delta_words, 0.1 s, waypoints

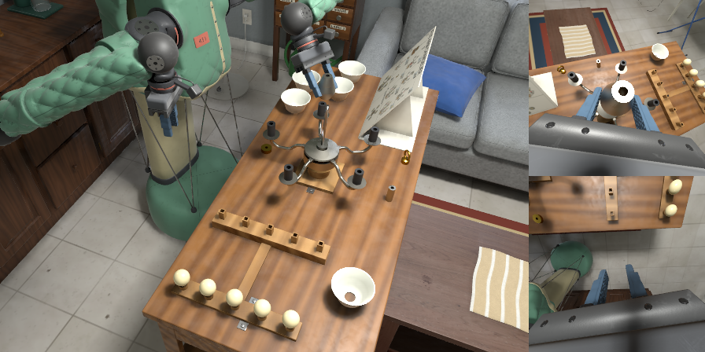R -226 749 900, 0 100 0, -20 0 -98, 32. L 182 769 1095, 41 75 -52, -78 0 -62, 52. Camera 1101, 1 72 70, 100 -1 0

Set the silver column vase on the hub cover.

R away 1 L right 10 down 14 near 13 tipaway 0 close 10
